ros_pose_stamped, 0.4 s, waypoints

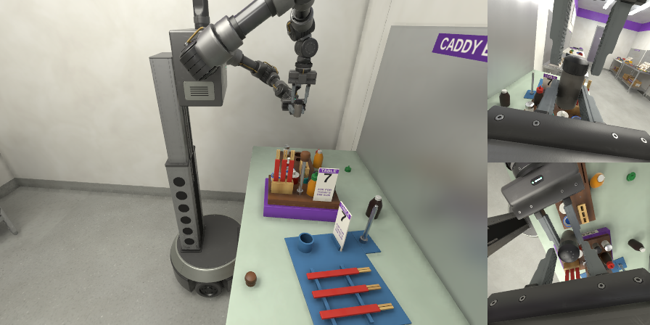R 462 -81 1219, -1 0 -100, 98 -17 -1, 43. L 461 -81 1170, 0 -100 0, -100 0 0, 33. Base. Camera 212 -1096 1507, 1 86 -51, 100 -1 0
right_pose: {position: {x: 0.4617, y: -0.0809, z: 1.2190}, orientation: {x: -0.766, y: -0.643, z: 0.003, w: 0.003}}
right_gripper: {position: 0.0433}
left_pose: {position: {x: 0.4611, y: -0.0813, z: 1.1696}, orientation: {x: 0.499, y: -0.501, z: 0.499, w: 0.500}}
left_gripper: {position: 0.0328}
base: {forward: 0.0000, left: 0.0000, turn_left: 0.000}

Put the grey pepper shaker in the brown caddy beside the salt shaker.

right_pose: {position: {x: 0.4604, y: -0.0805, z: 1.2197}, orientation: {x: -0.468, y: -0.883, z: 0.003, w: 0.004}}
left_pose: {position: {x: 0.4612, y: -0.0813, z: 1.1698}, orientation: {x: 0.499, y: -0.502, z: 0.499, w: 0.500}}
left_gripper: {position: 0.0268}
